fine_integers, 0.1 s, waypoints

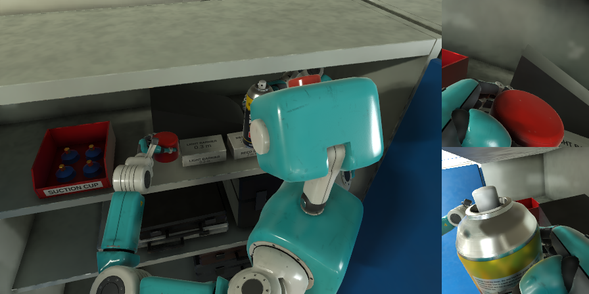R 218 -230 1702, -14 89 -44, 98 19 6, 61, tips 9 -2 82, 14 70 81, 3 68 83, -8 68 81, -18 63 70. L 395 -74 1629, -16 -93 -33, -98 18 -5, 60, tips 9 7 81, 13 -64 83, 2 -62 83, -9 -62 81, -18 -60 72. Camera -21 309 2080, 42 -64 -65, -84 -54 -1
21768,-23018,170204,-13416,-16884,-9063,6088,890,-173,8248,1357,6989,8099,266,6821,8336,-814,6840,8077,-1846,6314,7045,39495,-7402,162884,12725,-15918,9590,6015,947,659,8111,1312,-6443,8320,202,-6248,8332,-881,-6238,8073,-1829,-5965,7186

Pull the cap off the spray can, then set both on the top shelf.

23224,-32757,170204,-15962,-15150,-10848,4607,1191,3927,7649,1394,5579,8391,361,4858,8251,-757,6024,8206,-1946,6215,7045,41888,-7065,157684,13192,-15673,9900,4553,775,-2927,7810,1366,-4379,8465,297,-4532,8098,-825,-5576,8120,-1858,-5767,7276
